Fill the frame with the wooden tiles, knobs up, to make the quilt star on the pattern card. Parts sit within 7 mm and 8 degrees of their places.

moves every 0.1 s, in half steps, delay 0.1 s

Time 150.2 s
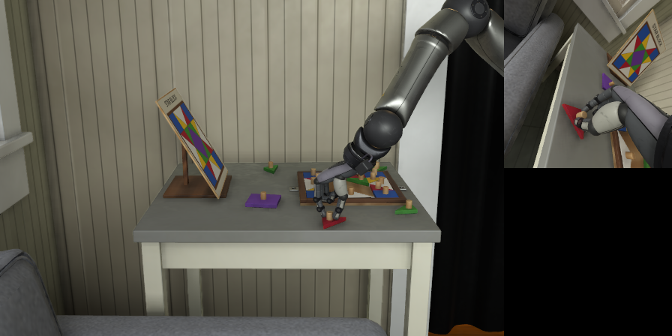C515 R539596513500600500415500553003t513528605i513551606m506536563r492534555e606503534

Rt500502499i500498499
R500496500t500506498i500494498m500500498r500500499
R500484500t501508497i501492497m500500497r500500497
R502468501e509488516
R504456508t500508497i501492497m500500497
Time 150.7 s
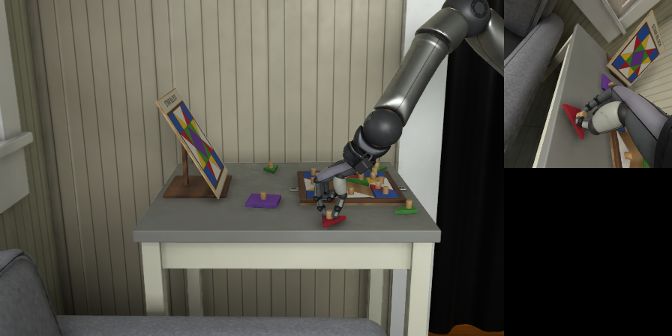C515 R539595513500600500415500553002t513529604i513550605m506536561r492534553e606502534

R507452522m500500497r500500498
R510456548r500500498
R515462574t501508498m500500497r500500498
R519474599e535470566
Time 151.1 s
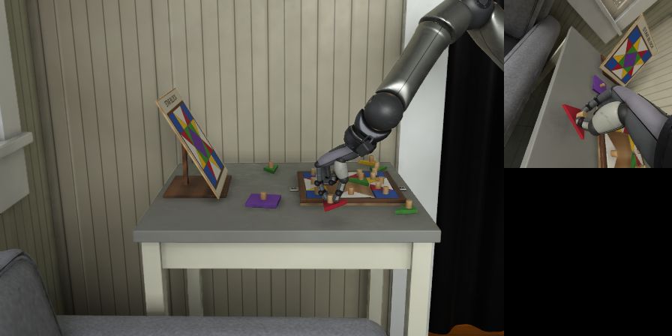C515 R540588517500600500415500553002t513529604i513550605m506536558r492534551e610498538

R522482613m500500497r500500498e536476575
R524492620
R526496620
R523502611m500501498r500501498
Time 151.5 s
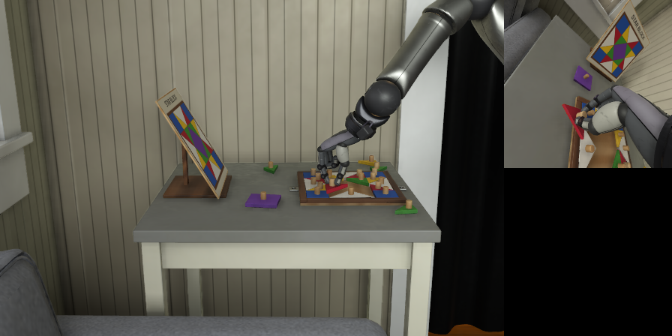C515 R544585536500600500415500553002t513529604i513550605m506537555r492534549e615494550

R520504595
R515514569e514502542
R509522544
R504528523r500501499
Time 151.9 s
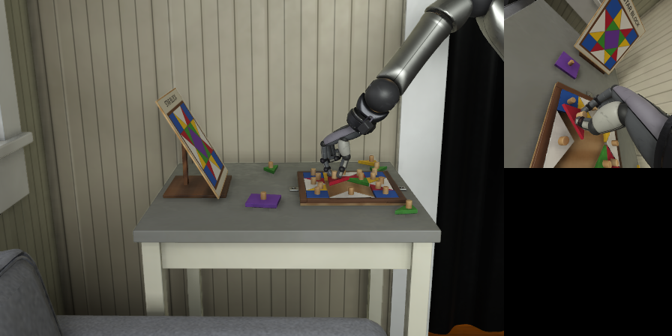C515 R547586551500600500415500553002t513529604i513550605m506538553r492535547e620493558

R504530508
R502524501
hold
hold
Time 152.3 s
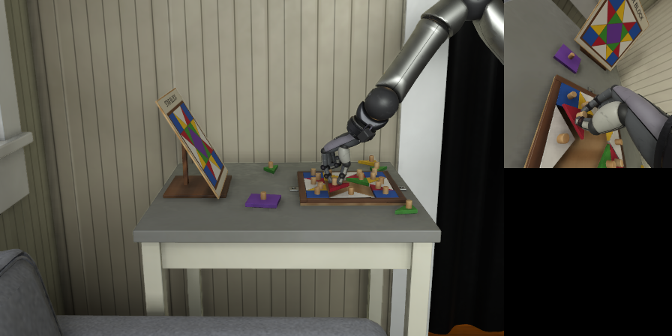C515 R547591553500600500415500553002t513529604i513550605m506538553r492536546e619494560

hold
hold
R503506499500498500500
R503512497
R501518492
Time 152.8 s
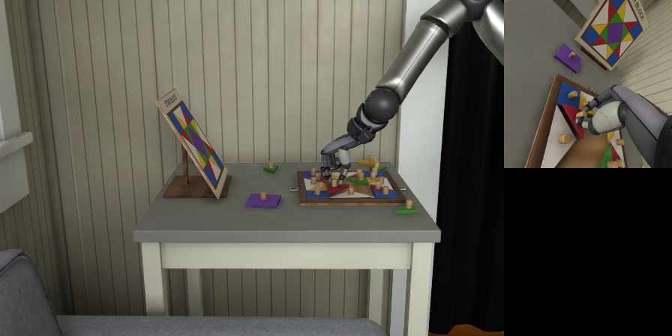C515 R547592553500600500415500552002t513529604i513550605m506538553r492536546e618495560

R496518488
R496512488
hold
hold
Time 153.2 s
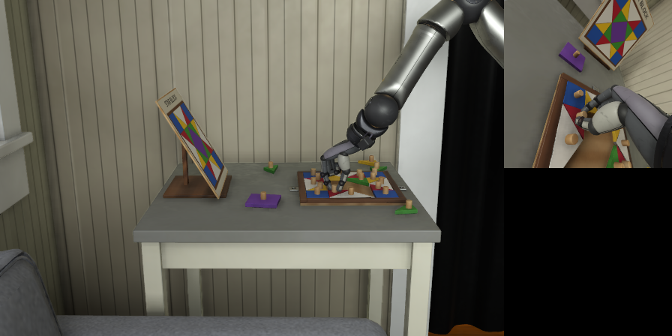C515 R547594552500600500415500552002t513529604i513550605m506538553r492536546e616496559

hold
Rt501506498i501494498
R501498498t500502500i500498500
R501496498t500499500i500501500
R501492498t500498500i500502500
R501482498t500497500i500503500
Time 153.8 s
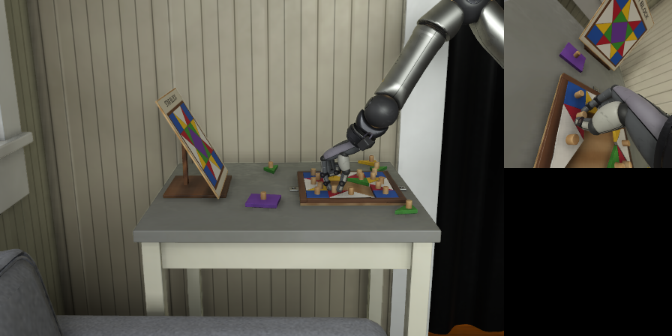C515 R547594551500600500415500552004t513528605i513551605m506538553r492536546e616496558

R501470503t500496500i500504500
R512464515500506500500t500493500i500506500m500499504r500499504
R524466534500510500500m500498506r500498506
R541472562500516500500m499499507r500498507
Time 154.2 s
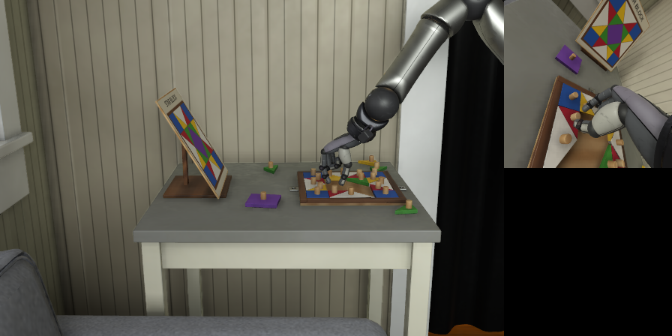C515 R548590553500600500415500553011t513523605i513556605m506537555r492535548e618494559

R557476589500518500500m499500505
R569484609500520500500m500501504r500500503e569482555
R576492618500520500500m500500502r500500502
R581498622500520500500m500500502
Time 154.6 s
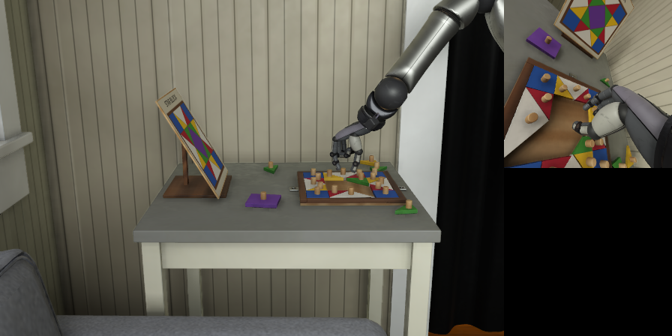C515 R558586570499600500422500562015t513520604i513558605m505536561r492534555e630490567

R581500622500518500500
R581500622500518500500
R581500622501520498500
R575502613501520498500
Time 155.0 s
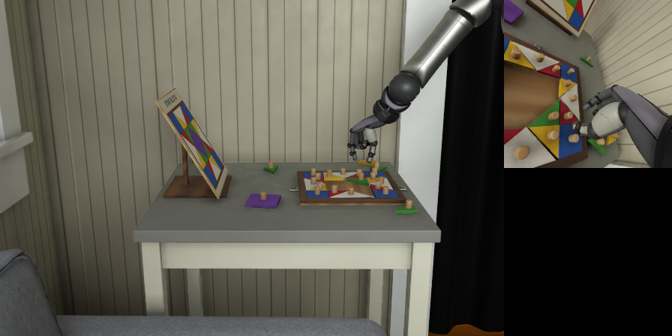C515 R570586588499600499428500569015t513520604i513558605m505536562r492534555e639490574

R565504601503520499500
R549514576502518501500e534514530
R534522553502516501500e517518530
R519524528e504518525
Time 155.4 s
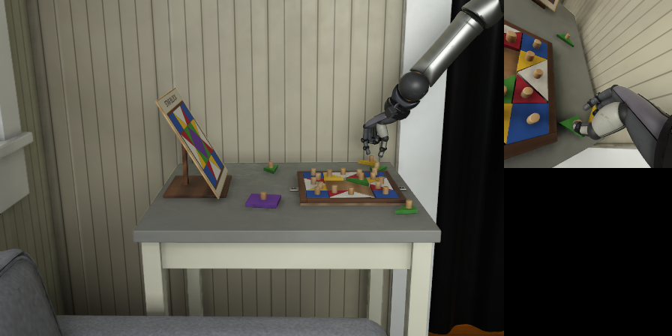C515 R580588604499600500436500577015t513520604i513558605m505536562r492534555e649491579

R508520512e497514518
R503512503501502498500
hold
hold
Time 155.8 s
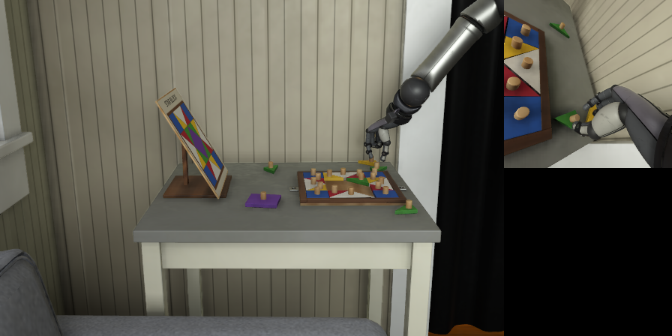C515 R582591606499600500438500579015t513520604i513558605m505536562r492534555e649493582

hold
R499514497t500504500i499497500
R501528498t500505500i499496500
R500530500t500505500i500496500
R500522500t500504500i500495500
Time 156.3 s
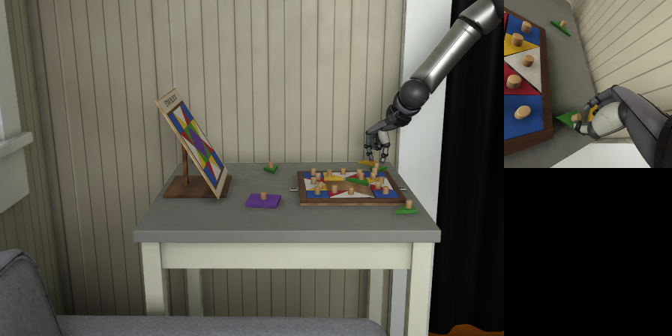C515 R582593606500600500439500579011t513522604i512557605m505536562r492534555e648494584

Rt500504500i501495500
Rt500504500i500495500
Rt500504500i501495500
Rt500504500
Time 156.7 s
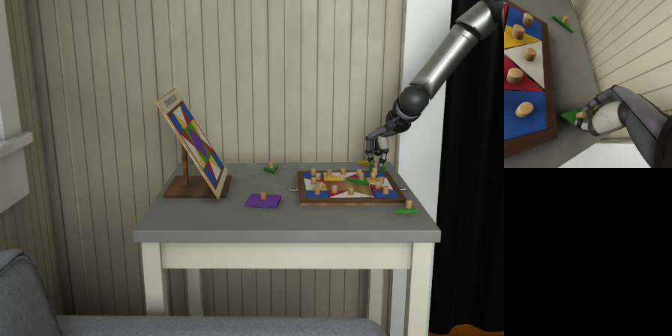C515 R582596607500600500439500579004t513527605i513551606m505536563r492534555e647496586

Rt500503499i500496499m500500499
R499496497t501507497i501492497m500500498r500500498
R499484497t500508497i501491497m500500497
R499468497t501510497i502491497m500500497r500500497
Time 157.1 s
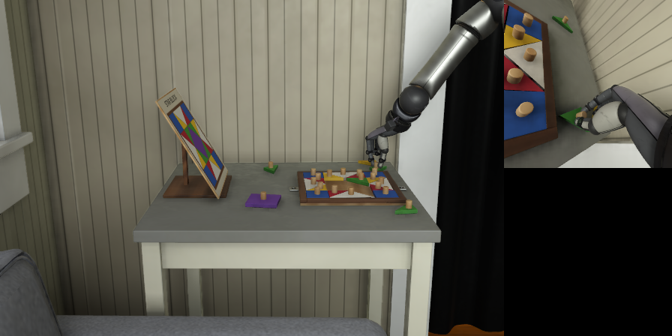C515 R582596607500600500439500579002t513528605i513550606m505536562r492534555e647496586

R493456491500502500500m500500497
R482452480500506500500m500500497r500500498
R459454461500508500500i501491497r500500498
R438462443500510500500m500500497r500500498
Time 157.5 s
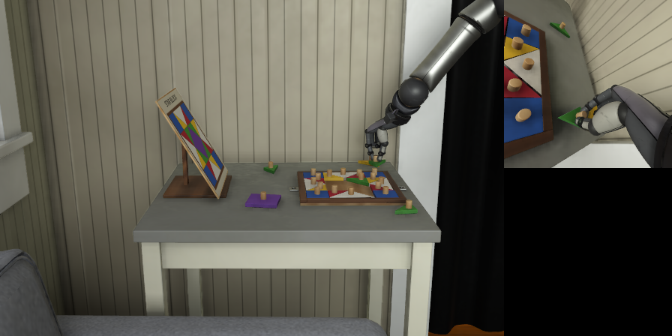C515 R581590606500600500439500580002t513529604i514549605m505536558r492534552e648492581

R418474427500512500500
R405484416500512500500m500500497r500500498
R400492407500512500500e410512454
R399496405500510500500e410518454
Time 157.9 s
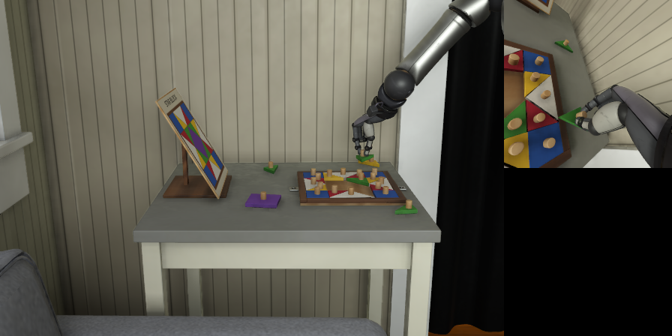C515 R567585594500600500445500584002t513529604i513549605m505537555r492534550e634491572

R407500412500510500500m500501499r500501498e418524457
R420506423500510500500
R442514442499510502500
R463522461499508502500
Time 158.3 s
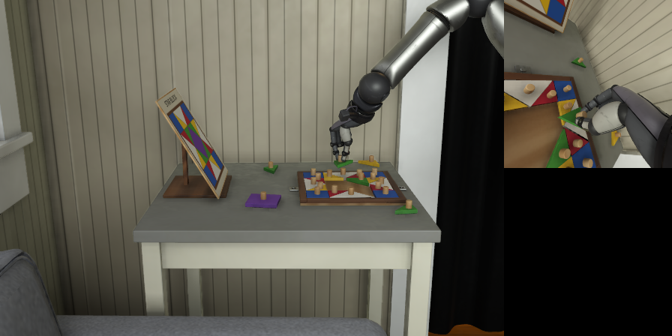C515 R553585582500600501450500587002t513529604i513549605m505537554r492534548e624494566

R482528480m500500499r500501500
R493530491
R499522497
R501512498
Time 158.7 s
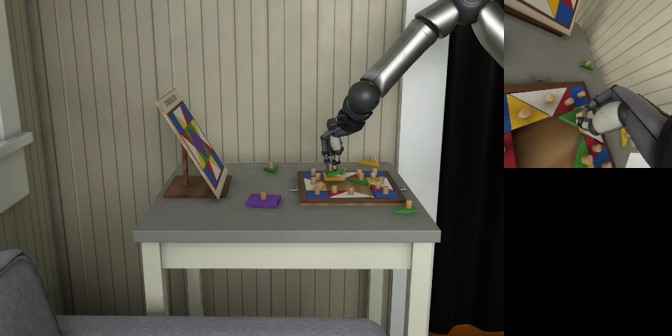C515 R548589577500600500453500588002t513529604i513549605m505537553r492535547e617497563

hold
hold
hold
R503500499500508500500
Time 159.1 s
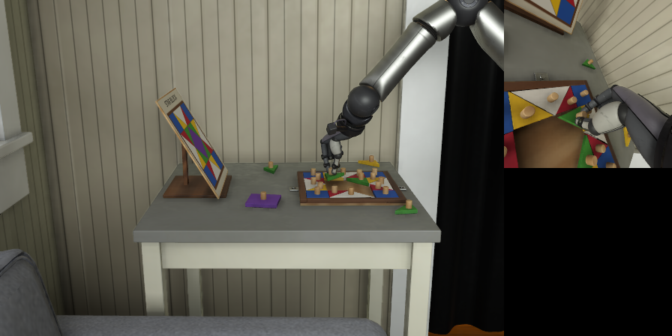C515 R548591577500600500453500588002t513529604i513549605m505537553r492536547e616497562

R503502497500514500500
R503508497500514500500
R501512498
R499516502
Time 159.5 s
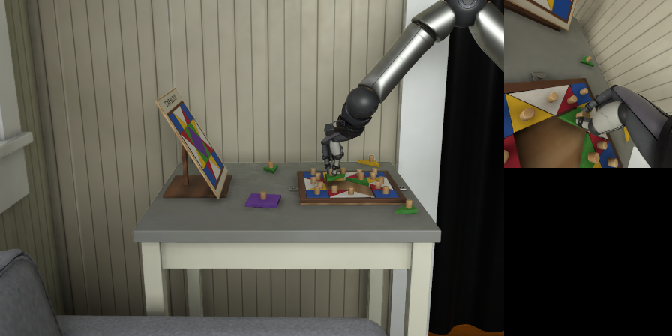C515 R549592577500600500459500591002t513529604i513549605m505537553r492536547e616498561

R496514505
R496510505
hold
hold
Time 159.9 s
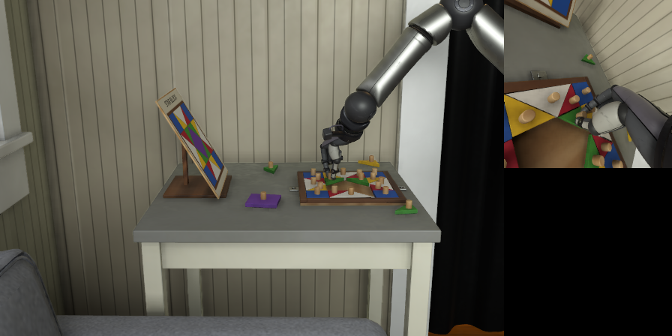C515 R548594578500600500459500591002t513529604i513549605m505537553r492536547e614499561

hold
R501498498t502507498i501493498
R501496498t500502499i500498499
Rt500499500i500501500
R501492498t500498500i500502500
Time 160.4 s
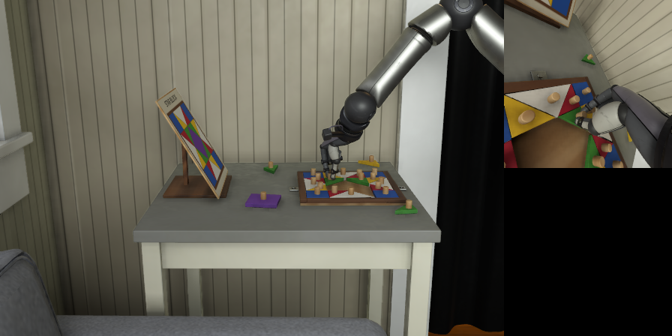C515 R548594578500600500459500591003t513528604i513550605m505537553r492536547e614499561

R501482498t500497500i500503500e509494510
R500470500500498500500t500496500i500504500
R488464510500488500500t500494500i499507500m500499504r500499504
R474466524500474500500m500499503
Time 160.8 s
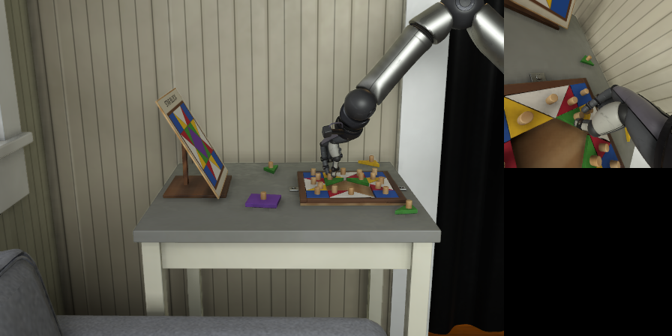C515 R548592578500600500459500591007t513525604i513553605m505537552r492536547e615499562

R448470547500462500500m500498506r500499505
R428476567500456500500m500500505r500499505
R412484583500452500500t500499500m500500505
R402492592502452501500m500500502e483578575
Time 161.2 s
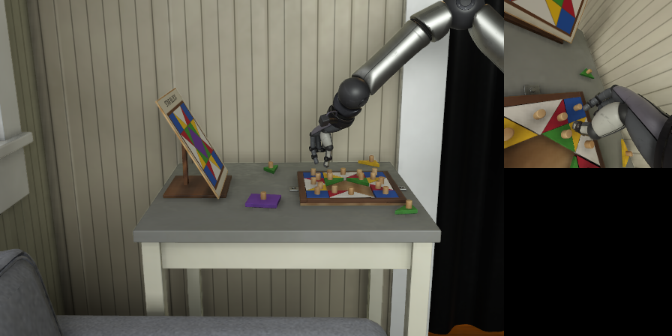C515 R539587586500600500441500581014t513521604i512559606m505536559r492534554e616502571

R400496597501452503500m500500502
R400498597501452503500
R408500594501452503500
R418504583501452503500m500501501
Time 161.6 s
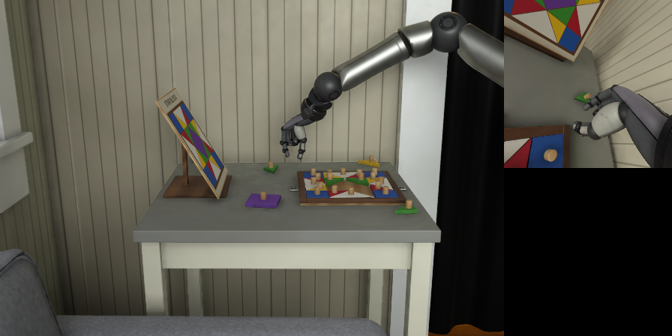C515 R525586599500600499423501564014t512520604i512559606m506536561r492534555e613514580

R440514565501456503500
R460522545501462503500
R480524525501474503500
R492520510
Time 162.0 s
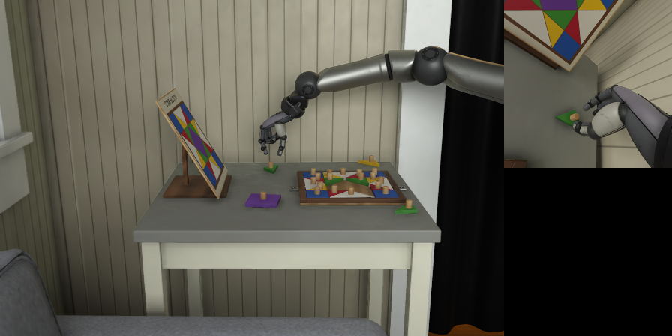C515 R513588611500600499410500543015t512520604i512559606m506536562r492534555e606533582

R497512501
hold
R501502498500500500500
R501500498
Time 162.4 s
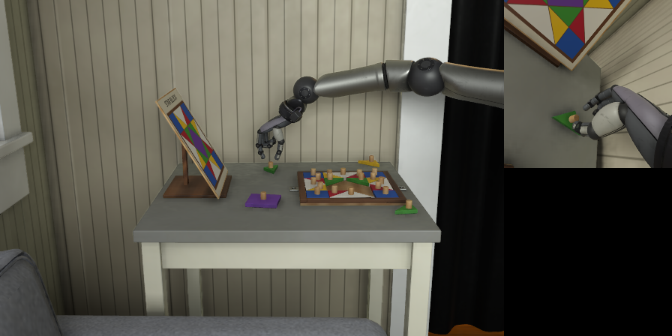C515 R512591613499600500407499538015t512520604i512559606m506536562r492534555e605538582

hold
hold
hold
R502512494t500505500i500494500
R504524495
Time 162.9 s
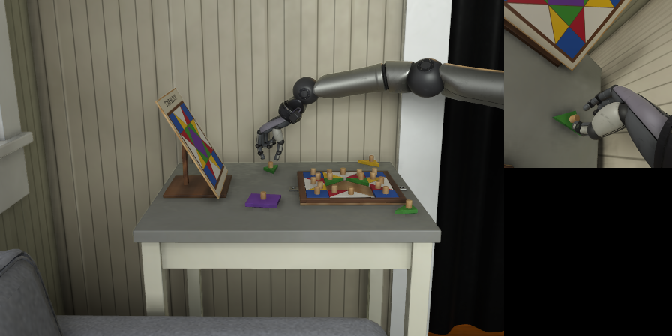C515 R512591613499600500407500538015t512520604i512559606m506536562r492534555e605538581

R504526495i500494500
R503518497t500504500i501493500
Rt500503500i501494500
R501502498t500504500i501493500
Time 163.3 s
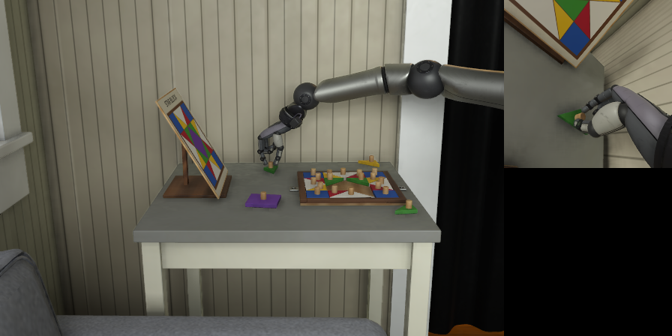C515 R512596612500600500407500538005t513526604i513551606m506537562r492534555e605539582

Rt500504500
Rt500503499i501495498
Rt501507497i502491496m500500498r500500498
R503496499i501492496m500500497
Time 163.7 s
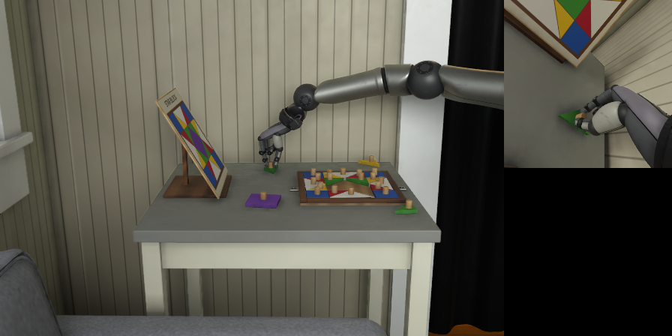C515 R512596612499600500407500538003t513527605i513548606m506537562r492534555e605539582

R503482499t501509497i501491497r500500497
R503466497500498500500t501510498m500500497
R506454489500490500500r500500498
R515450478500480500500i502491497m500500497r500500498
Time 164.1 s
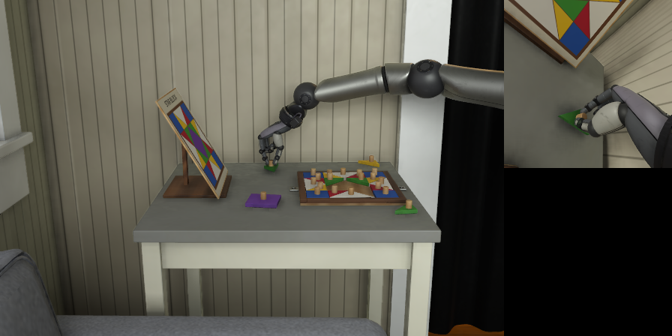C515 R512594612500600500407500537002t513527604i513547605m506537559r492534552e605538582

R529454455500468500500i502490497r500500498
R546460434500460500500m500500497r500500498e563444549
R561472412500456500500r500500498e571442550
R570480398500456500500e576450547
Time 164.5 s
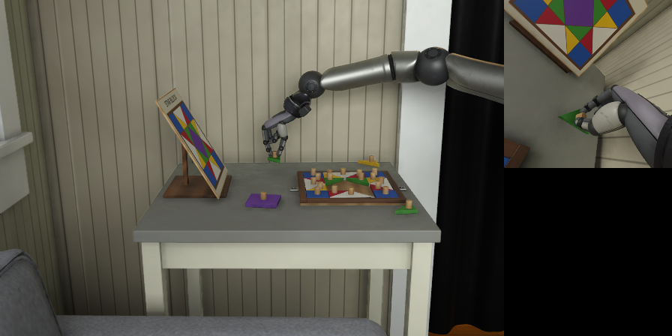C515 R517586605500600500402500520002t513527604i514548606m506537555r492534550e614528589

R573490390500454500500m500501498r500501498
R575494389500454500500
R575498389498454499500
R575498389498454499500
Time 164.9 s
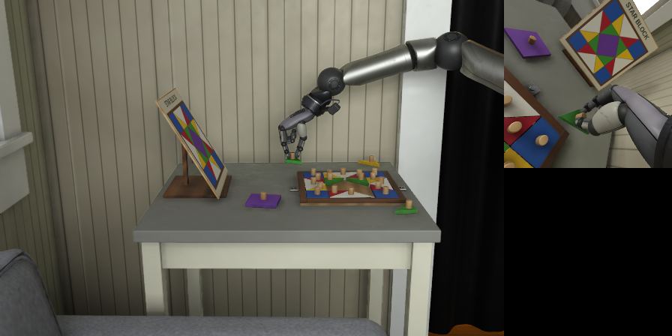C515 R529585588499600500400499495003t513527604i514547606m506538553r492535548e625522595

R576500387498454499500r500501499
R575498389500454500500
R567500399500454500500e530504517
R558504413501456498500
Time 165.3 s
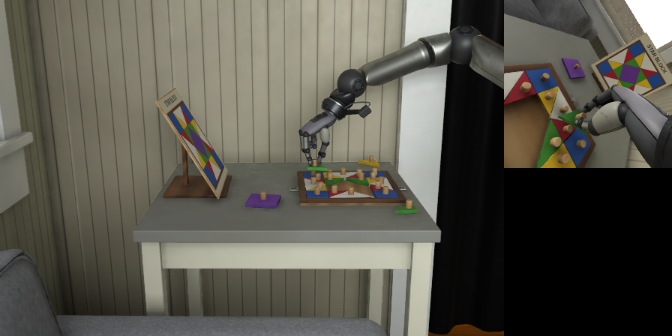C515 R539585572499600500404499472003t513527604i514547606m506538553r492535547e631520597

R543514437499460497500
R529522457498466499500
R515530478498478499500
R506530489
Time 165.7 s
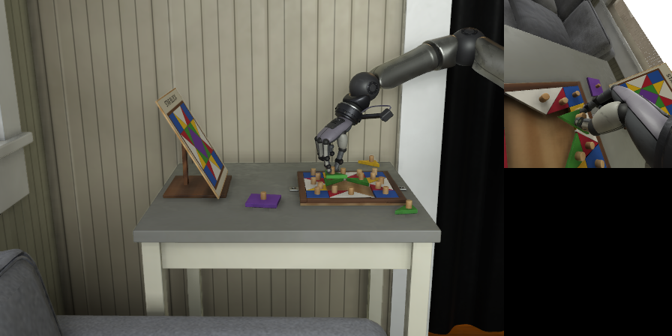C515 R547587560500600500414500449003t513527604i514547606m506538553r492536547e633523599

R501522496
hold
R501504498
hold
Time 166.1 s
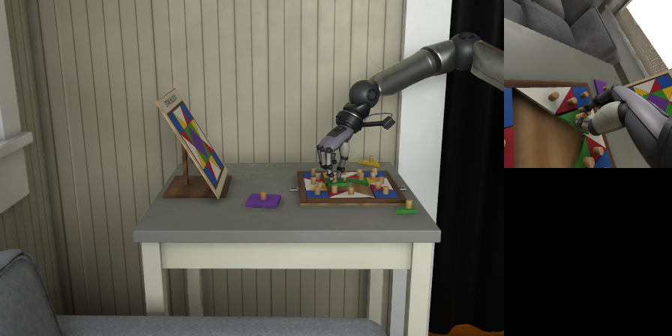C515 R548591559500600499415500447003t513527604i514547606m506538553r492536547e632524600

hold
Rt503509497r500501500
R501502498502502501500
R501510498500508500500
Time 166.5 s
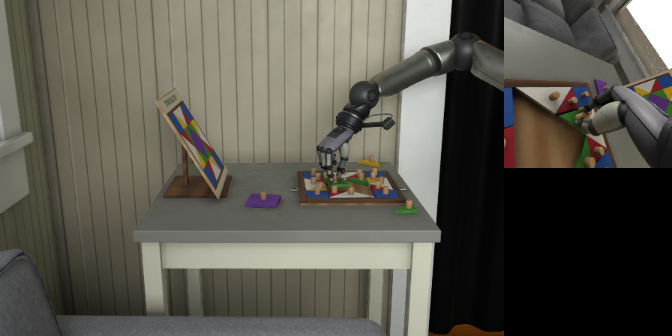C515 R548591559500600499415500447003t514527604i514547606m506538553r492536547e632524600

R498516495500510500500
R496520494
R494516493
hold
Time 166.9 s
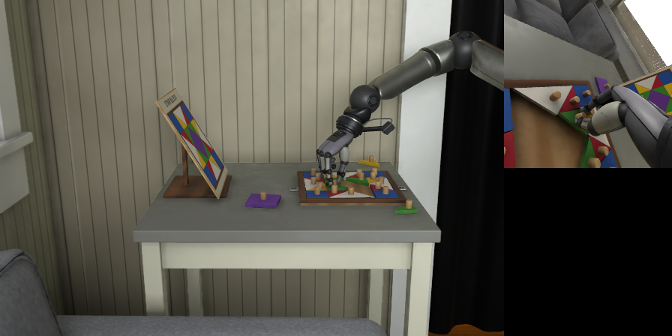C515 R547594559500600499413500450002t514527604i514547606m506538553r492537547e631524599

Rt500509498
hold
hold
R499504497502490501500
R498504499500484500500
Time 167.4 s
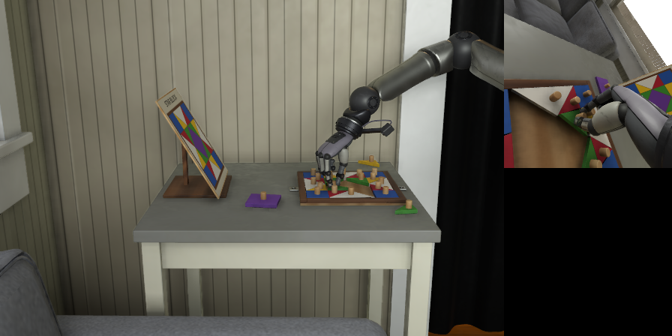C515 R547594559500600499414500450002t514527604i514547606m506538553r492537547e630524598

R498506499500484500500
hold
hold
hold
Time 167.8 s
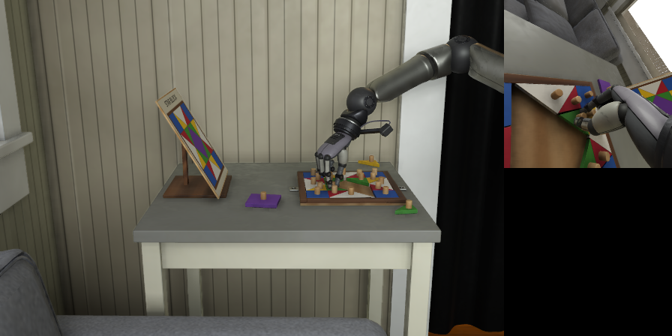C515 R547595559500600499417499444003t514527605i514547606m506538553r492537547e630526599

hold
Rt500507498i500493498
Rt500502499i500498499
R501500498t500499500i500501500
R500496500t500498500i500502500
R501484498t500497500i500503500
R502468501500502500500t500496500i500504500
R508462514500512500500t500492500i500511500m500498503r500499504
